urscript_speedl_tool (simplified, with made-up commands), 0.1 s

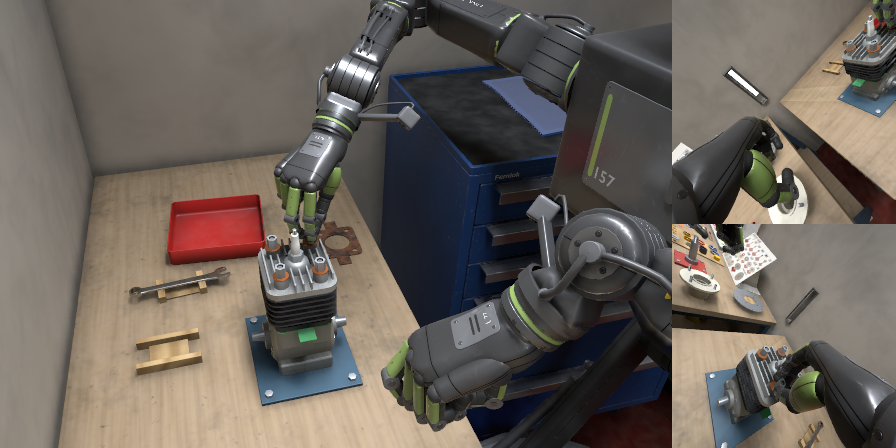R -38 503 701, -11 98 -18, -51 -21 -83, 3, tips 15 37 124, 24 56 125, 5 56 125, -10 42 56, -22 41 51. L 99 473 370, 0 100 0, 100 0 -1, 18, tips 17 -23 106, 17 -70 108, 6 -44 74, -10 -40 66, -21 -39 60. Base. Camera 706, 0 57 82, 100 0 0

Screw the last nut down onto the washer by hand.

right: speedl(in_tool([0.000, 0.000, 0.000, 0.08, -0.23, 1.05]), a=5)
right: rq_move(255)
right: set_thumb([0.000, 0.000, 0.000])
right: set_index([0.000, 0.000, 0.000])
right: set_middle([0.000, 0.000, 0.000])
right: set_ring([0.000, 0.000, 0.000])
right: set_little([0.000, 0.000, 0.000])
left: speedl(in_tool([0.000, 0.000, 0.000, 0.00, 0.00, 0.00]), a=5)
left: rq_move(206)
left: set_thumb([0.000, 0.000, 0.000])
left: set_index([0.000, 0.000, 0.000])
left: set_middle([0.000, 0.000, 0.000])
left: set_ring([0.000, 0.000, 0.000])
left: set_little([0.000, 0.000, 0.000])
set_base([0.000, 0.000, 0.00])
